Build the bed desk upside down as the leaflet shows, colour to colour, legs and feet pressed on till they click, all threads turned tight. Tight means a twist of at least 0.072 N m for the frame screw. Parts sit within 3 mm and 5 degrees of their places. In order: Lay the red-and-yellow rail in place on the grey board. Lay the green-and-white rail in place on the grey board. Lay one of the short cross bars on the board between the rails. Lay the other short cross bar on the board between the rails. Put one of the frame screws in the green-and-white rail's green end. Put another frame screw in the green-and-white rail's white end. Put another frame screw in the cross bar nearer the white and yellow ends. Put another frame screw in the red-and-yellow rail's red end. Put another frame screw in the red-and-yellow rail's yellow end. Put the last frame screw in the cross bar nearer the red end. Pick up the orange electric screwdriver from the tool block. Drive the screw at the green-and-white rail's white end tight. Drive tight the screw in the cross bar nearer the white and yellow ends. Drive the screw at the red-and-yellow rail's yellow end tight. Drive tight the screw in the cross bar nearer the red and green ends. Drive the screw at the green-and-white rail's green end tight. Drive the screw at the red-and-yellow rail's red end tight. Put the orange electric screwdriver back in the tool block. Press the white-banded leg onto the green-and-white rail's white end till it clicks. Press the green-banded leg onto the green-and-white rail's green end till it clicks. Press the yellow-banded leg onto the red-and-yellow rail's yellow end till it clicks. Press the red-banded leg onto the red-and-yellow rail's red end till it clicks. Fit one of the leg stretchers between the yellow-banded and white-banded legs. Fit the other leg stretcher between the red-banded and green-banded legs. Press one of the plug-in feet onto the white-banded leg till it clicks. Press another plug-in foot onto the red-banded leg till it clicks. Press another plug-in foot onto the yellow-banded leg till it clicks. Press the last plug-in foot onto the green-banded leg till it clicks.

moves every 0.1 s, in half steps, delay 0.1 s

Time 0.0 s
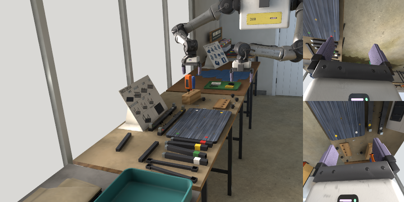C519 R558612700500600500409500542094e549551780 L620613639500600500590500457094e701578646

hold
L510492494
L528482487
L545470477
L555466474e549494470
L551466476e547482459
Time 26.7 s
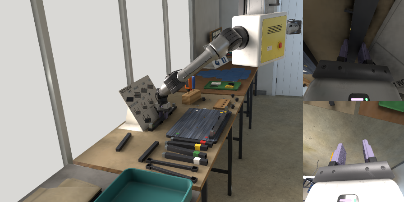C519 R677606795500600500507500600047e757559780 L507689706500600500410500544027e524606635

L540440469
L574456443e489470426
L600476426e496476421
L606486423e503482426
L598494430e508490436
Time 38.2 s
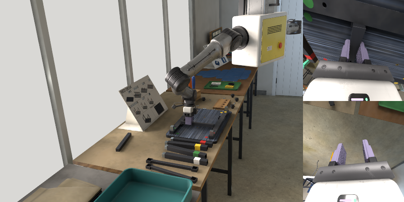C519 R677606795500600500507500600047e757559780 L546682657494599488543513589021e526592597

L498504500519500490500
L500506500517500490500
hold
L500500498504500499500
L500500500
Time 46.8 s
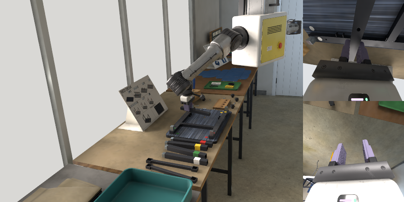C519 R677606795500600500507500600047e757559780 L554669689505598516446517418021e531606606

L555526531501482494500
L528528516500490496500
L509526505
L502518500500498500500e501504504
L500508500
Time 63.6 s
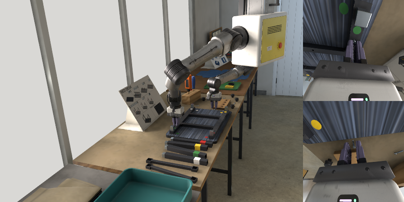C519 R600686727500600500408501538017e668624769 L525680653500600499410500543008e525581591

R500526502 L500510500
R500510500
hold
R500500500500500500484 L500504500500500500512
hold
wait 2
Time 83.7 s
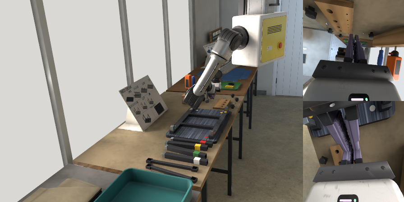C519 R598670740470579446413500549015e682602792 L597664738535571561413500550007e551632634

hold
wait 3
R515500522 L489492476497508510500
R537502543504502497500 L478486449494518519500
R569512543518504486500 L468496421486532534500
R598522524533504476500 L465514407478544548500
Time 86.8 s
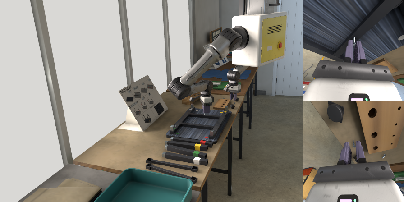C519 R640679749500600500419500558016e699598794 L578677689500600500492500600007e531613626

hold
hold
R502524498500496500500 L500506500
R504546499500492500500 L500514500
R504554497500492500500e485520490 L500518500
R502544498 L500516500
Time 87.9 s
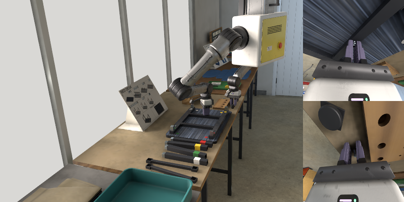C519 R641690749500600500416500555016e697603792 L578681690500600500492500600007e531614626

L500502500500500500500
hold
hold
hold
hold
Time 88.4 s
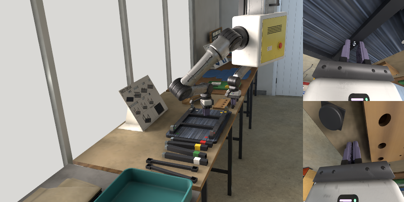C519 R641690749500600500416500555003e697603792 L578681690500600500492500600020e531614626

hold
hold
R492470497500492502500 L494468503501500492500
R483442494501480504500 L485436510501500480500
R465436488503462510500 L467414526501500460500
R450450480504444517500 L458408543500502439500
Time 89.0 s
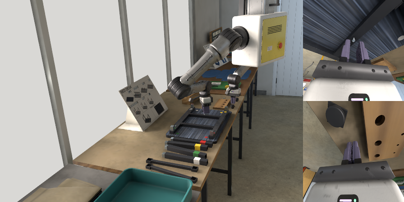C519 R639682748498600501411498546002e696599794 L576673691509600500492500600020e527607624

R437460470508432519500 L460398562502504432500
R432464467509430521500 L472394575504504436500
R430466465511430522500e427480505 L492406582503506444500
R430466465514430520500 L508426580504508454500
R426468463518430520500 L516450566502506466500
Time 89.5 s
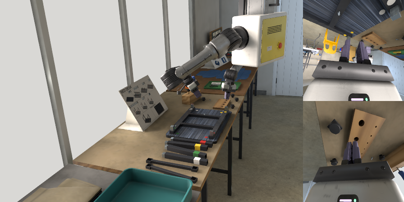C519 R622672740479598501403479487002e679594796 L570648708559581501497502600020e521600631

R426468461519432523500 L514468546503504478500
R427468459521432523500 L511482528502502486500
R426466461526434521500 L508490517501500492500
R426468463528434522500 L505494511
R426468461530436522500
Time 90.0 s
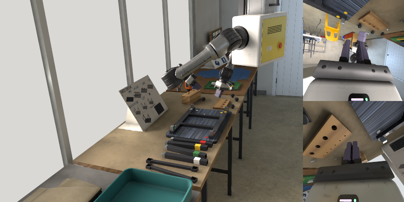C519 R603664730460592502434472430002e658587793 L572641718571571500500500600020e522602638

R428468461532436522500
R430466461534440520500
R438470466532448518500
R449474473528456516500
R462482479521468513500
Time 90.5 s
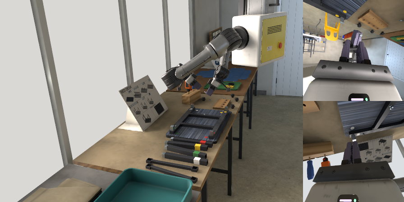C519 R585656721443582501483489402002e638577786 L572641718570571500499500600020e522602638

R473488487515478508500
R483492492509486505500
R491494495506492503500
R497498496502496502500
hold
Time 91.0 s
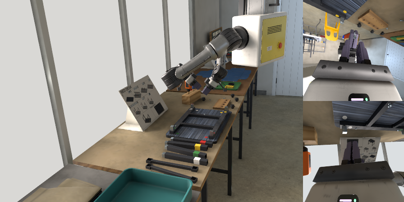C519 R580653718439579500500500400002e634574783 L572641718570571500499500600020e522602638

R500500500
hold
hold
L510512499
L522522499498502500500
L526526499
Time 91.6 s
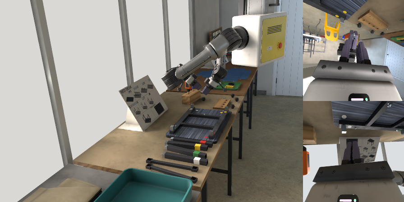C519 R580653718438579499500499400002e634574783 L574643718571571500500500600020e523603639

L522520501
L512512500
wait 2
L500500500500500500479
hold
L500500500
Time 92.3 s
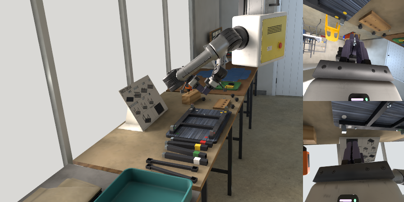C519 R580653718438579499500499400002e634574783 L578646718571571499500501600020e524605640

hold
hold
hold
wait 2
R500500502502500500514
hold
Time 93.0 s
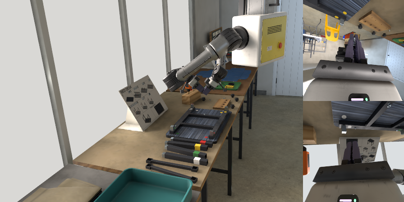C519 R580653718438579499500499400002e634574783 L578646718571571499500501600007e524605640

R500500500
hold
hold
hold
hold
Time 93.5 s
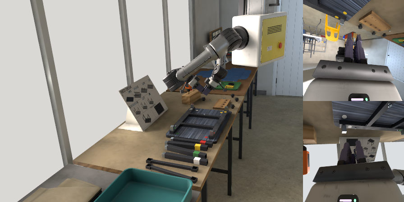C519 R580653718438579500500500400016e634574783 L577646718571571499500501600007e524605639

hold
R522500501
R544496503 L498498500
R557490511 L490490501
R554482519 L482480502
R541480523e540490531 L482484502
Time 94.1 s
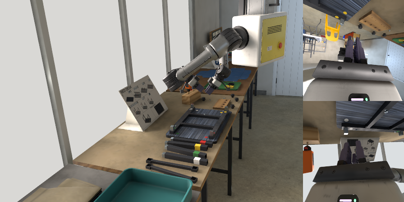C519 R589652719438579500500500400016e640574788 L576645718571571499500501600007e523604639

R528482522e543500528
R515490512e532508518
R505496505
hold
hold
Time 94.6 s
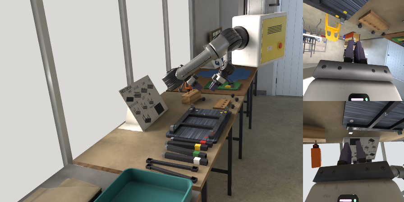C519 R594649723438579500500500400016e646574791 L575644718571571499500501600007e523603639

hold
B502496505
B505489513
B509480523
B512471532
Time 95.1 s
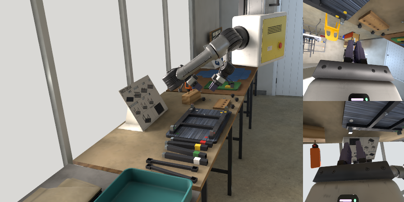C519 R594649724438578499502500400016e643574795 L574643718571571501498501600007e526603639

B515463541
B517455549
B518448556
B518442561
B517437566
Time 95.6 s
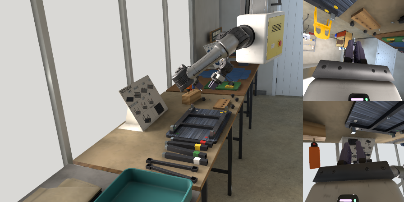C519 R596649734439579488519500402016e632574814 L578643726569571513481501598007e544603639

B515432569
B512428572
R502500501 B508427572
L502500501 B504428572
B500431570
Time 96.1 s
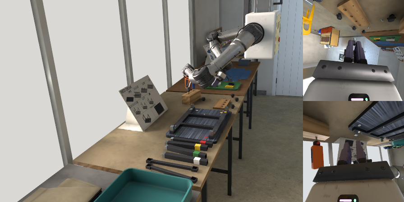C519 R603649749444579474543500410016e619574835 L588643736564571530457501590007e578603643

B497435566
B495440562
B493446556
B491454549
B491462541
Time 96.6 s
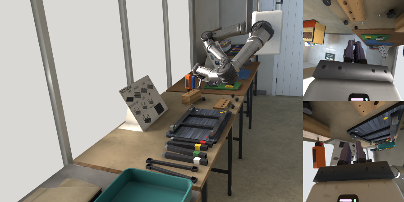C519 R613649760451579462562500422016e610575846 L601643744556571543438501579007e611603650

B492471532
B494479523
B496488513
hold
hold
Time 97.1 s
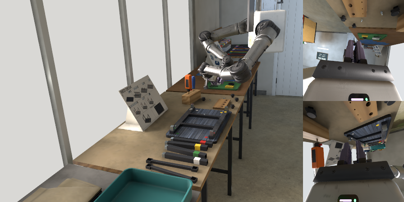C519 R618649763455579457569500428016e608575849 L607643747552571548431501573007e624603654

hold
hold
hold
hold
hold
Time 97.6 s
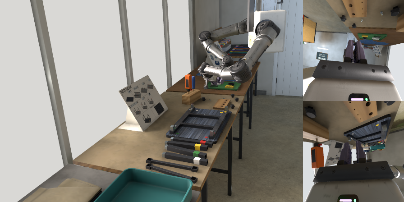C519 R618649763455579457569500427016e608575849 L607643746552571548432501573007e624603653

R497508505497514490500 L493506472498500504500
R492516512491530479500 L487514441494502508500
R487526516487546469500 L479522406490502513500
R485530520485556463500 L475526391488504517500
R485534523485562460500 L471528379487504519500
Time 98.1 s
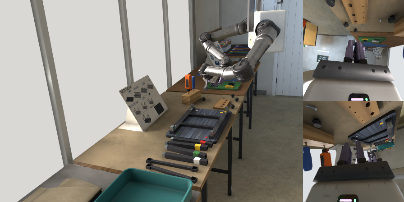C519 R616652766459583463549485414016e612581854 L604647733547576544432499574007e629599644

R485534526487564462500 L471528376487504519500
R485534526489566462500 L471528376487504519500
R485534526491568464500 L471528376486504517500
R483534524492570465500 L471530376484504518500e531458459
R483534524493570467500 L471528376485504520500
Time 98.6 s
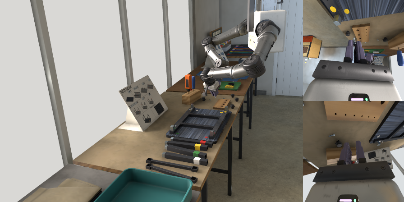C519 R612661772470592475485469406016e619591860 L597654701536588533435498576007e638589632

R483532524496570470500 L470526375485504520500
R485532526497572471500 L472528375486504517500
R485532526500572474500 L472528375484504518500
R485534526502572475500 L471526376484504518500
R483534524504574476500e513526494 L470526375484506518500
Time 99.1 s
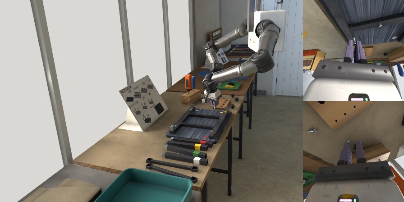C519 R608670778484598487425479437016e624600861 L589661669521596520439497579007e646582625

R483532524505572478500 L471526376484506518500
R485528523506564482500 L471524376484504521500
R490526519506556485500 L472524378482504520500
R492520512505542491500 L476526393486504517500
R492514509505528493500 L479526414487504513500
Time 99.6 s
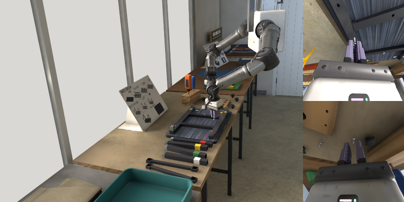C519 R604677784497600498401497489016e627606859 L582668637506600505443499582007e649580623

R495508507503516495500 L487528446492502509500
R497506505502510496500 L494530474
R500502503 L498526491498500501500
R501500502500502500500 L499518498498500501500
L498510501
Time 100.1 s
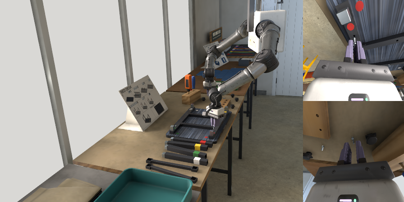C519 R603679785500600500400500501016e628607859 L580674626501600500444500583007e648584624

R500500500
hold
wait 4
L500502500
L503504500
L503510500
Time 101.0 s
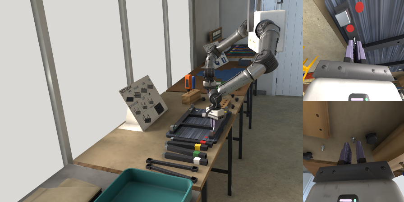C519 R603679785500600500400500501016e628607859 L580676626500600500444500583007e648584625

L502514499
L500512500
hold
hold
hold
R500516510500504500500 L500508500
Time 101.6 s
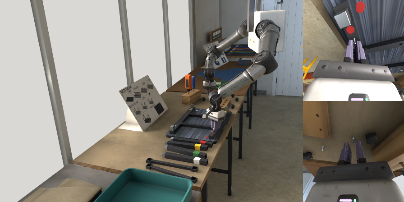C519 R603679785500600500400500501016e628607859 L580678626500600500444500583007e648585625

R501532517500508500500 L500514500
R503540523 L501518502
R503538523500504500500 L500516500
R501534520 L500510500
R500526516 L500504500
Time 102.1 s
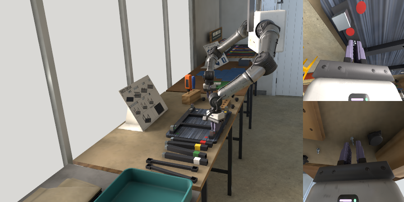C519 R604687790500600500400500505016e631610860 L580681626500600500444500583007e647588627

R499514508
hold
hold
R500500500500500500484 L500502500500500500512
hold
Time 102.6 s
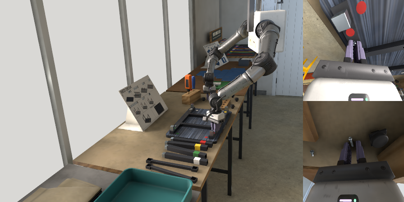C519 R604690791500600500400500505016e632611861 L580681626500600500444500583007e647588627

hold
hold
hold
hold
hold
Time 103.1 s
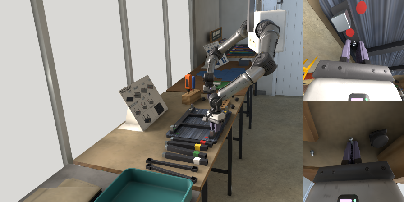C519 R604690791500600500400500505003e632611861 L580681626500600500444500583019e647588627

hold
R500474487497502503500 L503476516504502499500e502478490
R502450467493504504500 L508454538509504495500
R503450431482510507500 L518452576516508492500
R506468400473516512500e499520467 L529466611527510488500
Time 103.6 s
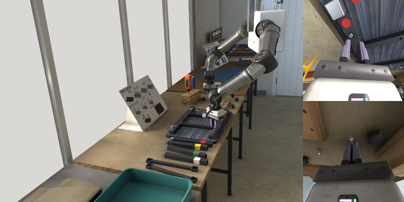C519 R604682784497600494400498509003e631610860 L582675634503600506446496584019e648583624

R507478380469520513500e503530453 L540476630531512487500
R506478376466522512500e507536445 L540478633533512486500
R502476374465522511500e511540441 L536478636533512486500
R504476375464520509500e514540439 L536476636534512488500
R505476377464520509500 L539476636534512488500
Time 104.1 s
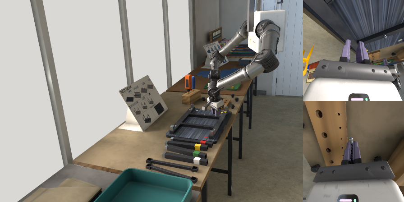C519 R605676753484593467404494529003e633619846 L591668668516593532454478586019e649584624

R505478380465520508500 L538476634532512489500
R503480397469516507500 L538476634534512490500
R503482415474512506500 L538476632534510490500
R500488440480510504500 L535476621531508490500e484530521
R503492459486506501500 L530480605528508493500e482528522
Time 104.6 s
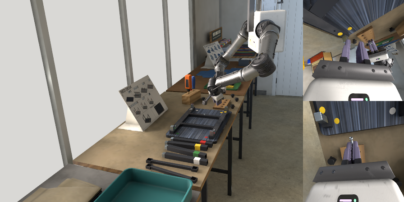C519 R606671728474581448409498542003e639627831 L601662702528579555459458581019e645591629

R500496474493504501500 L519484577522506495500
R499496483496502501500 L515490553515504496500
R500498490 L510494531509502498500
L507496521
L503498510503500500500
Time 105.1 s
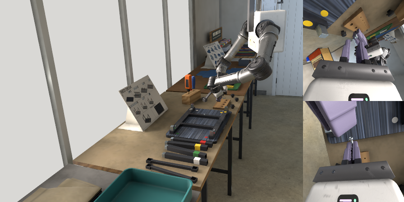C519 R606671724473579445410500544003e640628828 L605660715532571563461450577019e643596632

hold
hold
hold
hold
L503512510
L507522521
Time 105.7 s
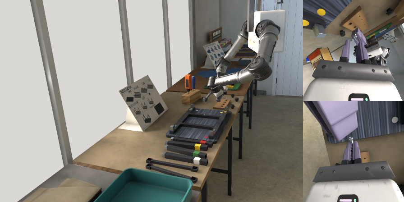C519 R606671724473579445410500544003e640628828 L605660716531571563461449577019e643596633

L510526525
L509520521
L506512511
hold
hold
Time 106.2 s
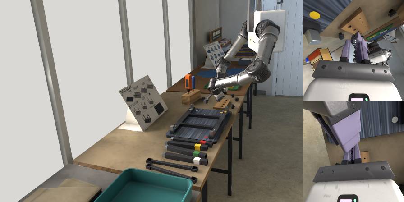C519 R606671724473579445410500544003e640628828 L607664720532571563461449577019e643600635

L500500500500500500480
hold
hold
hold
hold
hold
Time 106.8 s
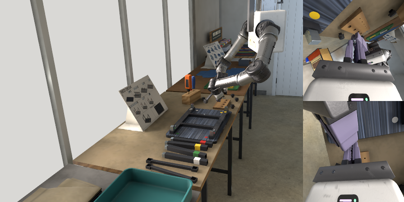C519 R606671724473579445410500544003e640628828 L607664720531571563461449576008e643600635

hold
hold
R500500500500500500514
hold
hold
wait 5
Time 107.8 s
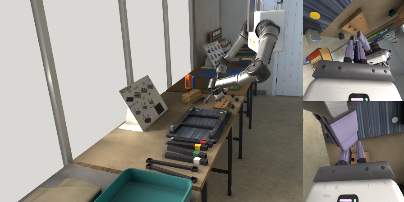C519 R606671724473579445410500544017e640628828 L607664720532571563461449577008e643600635

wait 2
R514500530500502500500 L494494477492502506500
R530502561503502497500 L490490454480504514500
R539508595515508487500e515498575 L494498433463510525500
R543514612526512478500e510490575 L502514423453516534500
R544518627532518473500e513488575 L510522414444518539500
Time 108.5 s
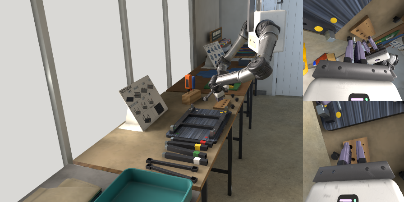C519 R613672741476586454413502549017e643628842 L606665708522587543473463589008e644592630

R551522631536520471500e518488576 L518524415442518537500
R555522633536522471500 L527526429447516530500
R554522632537524472500 L527526444458514524500
R548518621535522476500 L520528465471510516500
R542516605530520480500 L510528481484506508500
